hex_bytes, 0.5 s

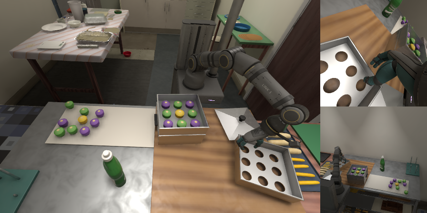R 407 561 305, 27 96 -3, -96 27 9, 38, tips 13 14 104, 20 65 105, 5 64 105. Base. Camera 1554, 3 73 68, 100 -4 0

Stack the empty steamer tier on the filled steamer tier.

8B490384587C8ADA2A879800800800800800800800800800800800800
